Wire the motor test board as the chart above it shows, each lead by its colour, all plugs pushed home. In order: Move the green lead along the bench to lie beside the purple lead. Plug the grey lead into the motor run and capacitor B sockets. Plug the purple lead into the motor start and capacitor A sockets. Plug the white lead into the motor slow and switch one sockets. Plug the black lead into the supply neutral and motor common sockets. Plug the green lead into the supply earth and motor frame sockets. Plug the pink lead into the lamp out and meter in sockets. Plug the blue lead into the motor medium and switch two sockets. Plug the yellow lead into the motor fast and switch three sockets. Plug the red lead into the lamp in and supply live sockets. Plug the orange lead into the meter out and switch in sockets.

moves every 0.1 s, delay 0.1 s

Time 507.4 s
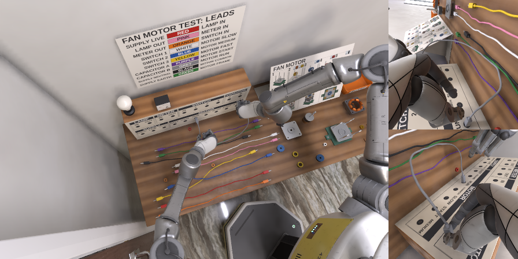C570 R549752377499564577410532472001t517538634i517562635m507549567r489546560e626643353 L503767343478567571405500470009t516468635i516432635m507453580r489456571e470699223

R499498503
R499499503
R499499503
R499499502
Rt502515495i503484494 L500499499
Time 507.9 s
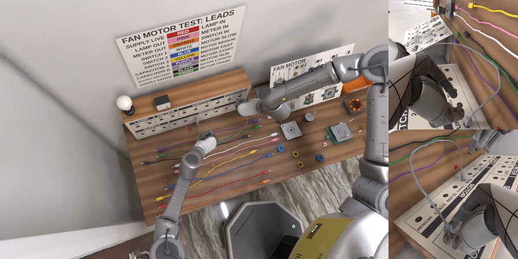C570 R548751379499564577410532472001t517539634i517562635m507549567r489546560e626643352 L503767343478567571405500470009t516468635i516432635m507453580r489456571e470700223

Rt502518494i503481493
Rt503521492i504478491
Rt503525490i505474488
R500499502t504527488i506472486
Rt503527488
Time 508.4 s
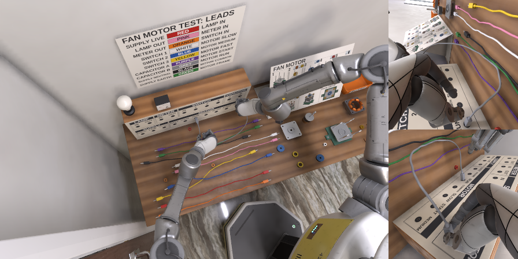C570 R548751379499564577410532472000t517539633i517562635m507549567r489546560e626643352 L503767343478567571405500470009t516468635i516432635m507453580r489456571e471700223

R500499500t503527489
Rt503527489
Rt503527489
R502499499t503527488i505473487
R502499500t503527488
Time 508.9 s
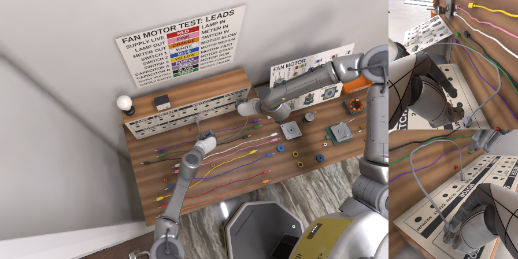C570 R548751379499564577410532472000t517539634i517562635m507549567r489546560e626643352 L503767343478567571405500470009t516468635i516432635m507453580r489456571e471700223

Rt503524490i505475489
R500500498t502520492i503479491
Rt503523491i504476489
R499500500t503521492i504478490
R499499501t502513496i503486495r500501500
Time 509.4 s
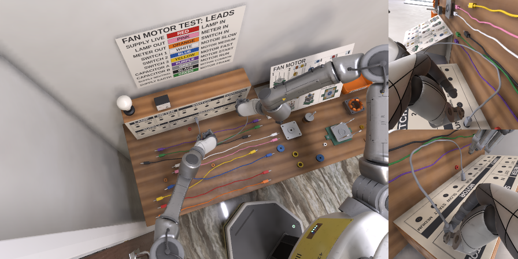C570 R548752379499564577410532472000t517539633i518562635m507549567r489546560e626643352 L503767343478567571405500470009t516468635i516432635m507453580r489456571e470700223

R500499501t502511496i500487495
R500498501t502513496i498485494
R500499501t503512496i500487495
hold
R500499501t503516495i502485494
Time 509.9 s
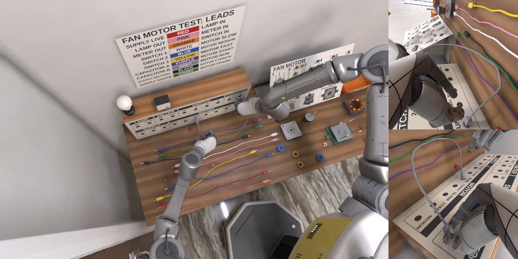C570 R548752380499564577410532472001t517538634i518562635m507549567r489547560e626643352 L503767343478567571405500470009t516468635i516432635m507453580r489456571e470700223

Rt504519494i503482493
R500499501t504522492i503479491
R500499502500499500500t504524490i503476489
Rt505526489i505474488
R500499501t505528488i505473487
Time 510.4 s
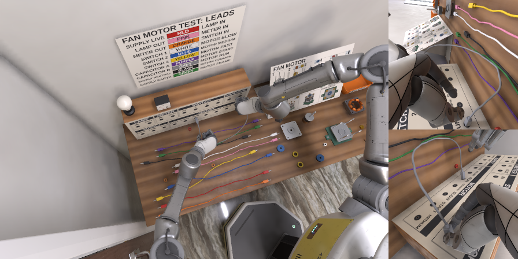C570 R548752381498564577410532471000t517539634i519562635m507549567r489547560e626643352 L503767343478567571405500470009t516468635i516432635m507453580r489456571e470700223

R499499501t505527488i504472486
Rt505527488
R500499501501499500500
R500499502
hold
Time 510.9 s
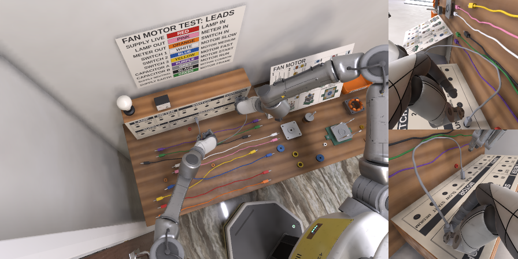C570 R548752381497563577410532470000t517539634i517562635m507549567r489547560e626643352 L503767343478567571405500470009t516468635i516432635m507453580r489456571e470700223

R500499502500500500500
hold
R499499502
R499500503500499500500
hold
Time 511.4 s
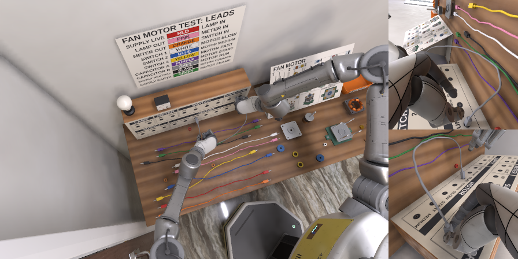C570 R547752382497564577410532470000t517539633i517562635m507549567r489547560e625643352 L503767343478567571405500470009t516468635i516432635m507453580r489456571e471700223

R499499503
hold
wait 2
R500499499500500500500
hold
R500500500
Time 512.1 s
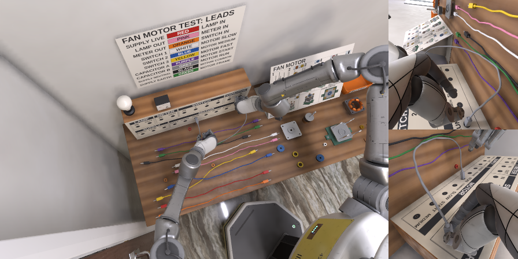C570 R547751382497564577411532469000t517539633i517562635m507549567r489547560e625642352 L503767343478567571405500470009t516468635i516432635m507453580r489456571e471700223

hold
hold
R499499502501501500500
R498499503501503500500t504527489i505473488
R498499505
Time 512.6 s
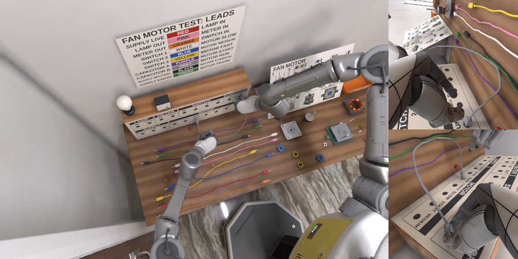C570 R547752382497564577410532469000t517539633i517562635m507549567r489547560e625642352 L503767343478567571405500470009t516468635i516432635m507453580r489456571e471700223

R498500506
R498500506
R499500505
R499499504
hold
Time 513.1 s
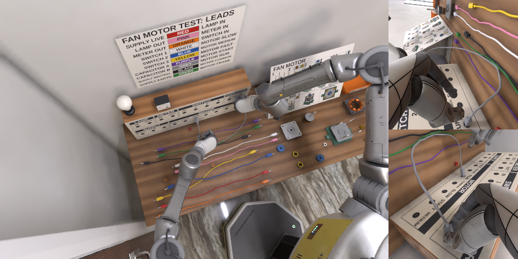C570 R547751383499564577410533472000t517539634i518562636m507549567r489547560e624643352 L503767343478567571405500470009t516468635i516432635m507453580r489456571e471700223

R499500504
hold
Rt504520492i503480491
R499500503t501507498i501493498 L498500499500499500500
R499499502t500499500i499500500 L496500497500497500500
R500499501i500501500 L494499495500495500500
R500499499i500501500 L491499493500493500500
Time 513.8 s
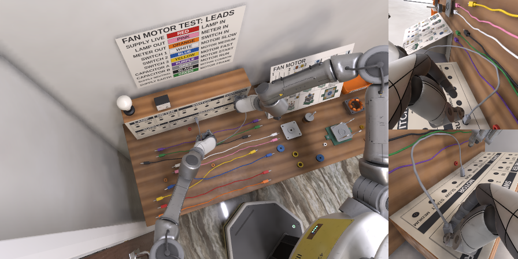C570 R547751383499564577410533472002t516538634i518563636m507549567r489547560e624642352 L501767342476567570405500467009t516468635i516432635m507453580r489456571e470700222

R501497496t500499500 L488499491500491500500
R501495492t499497500i499502500 L486499490500490500500
R503493485500501500500t499495500i499505499m500498503r500498503 L484498489500488500500
R505491480500502500500i498505499m500500505r500498505 L483498488500487500500
R507492477501505501500i499503500m500499505r500499506 L483498487501488500500
